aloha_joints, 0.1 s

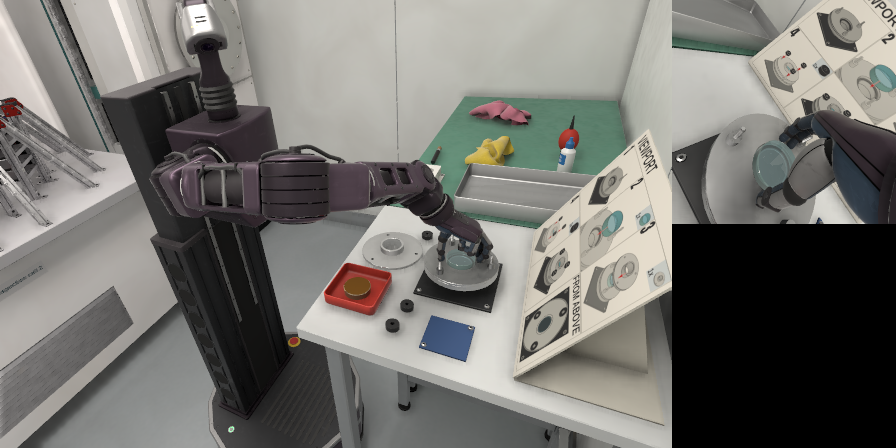R joints 106 16 -116 99 -116 51 -104, 533 53 922, 0 0 -100, 93 38 0, 60, tips 12 2 105, 20 75 105, 5 75 105, -9 36 47, -18 35 43. Torso joints 615. Base. Camera 647 -600 1432, -43 72 -54, 88 46 -10
[1.847, 0.284, -2.023, 1.733, -2.033, 0.893, -1.821, 0.75, 0.012, 0.002, 0.105, 0.020, 0.075, 0.105, 0.005, 0.075, 0.105, -0.009, 0.036, 0.047, -0.018, 0.035, 0.043, 0.615, 0.000, 0.000, 0.000]

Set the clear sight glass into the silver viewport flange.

[1.847, 0.284, -2.023, 1.733, -2.033, 0.893, -1.822, 0.84, 0.012, -0.001, 0.105, 0.020, 0.080, 0.105, 0.005, 0.080, 0.105, -0.009, 0.034, 0.053, -0.018, 0.033, 0.048, 0.615, 0.000, 0.000, 0.000]
